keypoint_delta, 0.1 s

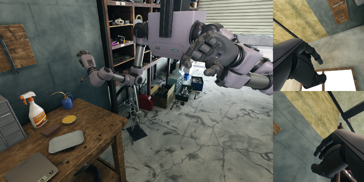R -388 244 953, -66 1 75, 0 -100 2, 19, tips 15 30 124, 22 64 125, 5 64 125, -12 65 122, -32 65 110. L 130 99 293, -47 6 -88, 81 43 -40, 13, tips 15 -27 124, 22 -66 125, 5 -44 74, -11 -40 66, -27 -38 60. Base. Camera 709, -1 47 88, 100 3 0

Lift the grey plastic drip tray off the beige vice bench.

R499520489486525480477517482t500500500i500501500m500499500r500500500l500500500 L500500489519520498513508492t500500500i500500500m500500500r500500501l500500500 B500500500
